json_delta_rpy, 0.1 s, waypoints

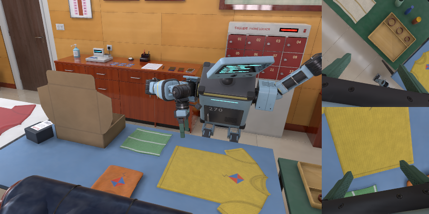R 608 -163 943, 20 18 -96, 98 3 21, 110. L 381 642 1236, 23 13 -96, 53 -85 1, 110. Base. Camera 1609 32 1536, -87 -28 -41, -31 95 1

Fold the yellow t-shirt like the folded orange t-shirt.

{"right": {"position": {"x": -17.9, "y": -28.6, "z": 3.3}, "rotation": {"roll": -2.4, "pitch": 2.7, "yaw": -0.8}}, "left": {"position": {"x": 0.4, "y": -0.6, "z": -0.5}, "rotation": {"roll": -0.3, "pitch": 0.1, "yaw": -0.5}}, "base": {"forward": -0.1, "left": -0.4, "turn_left": 0.0}}
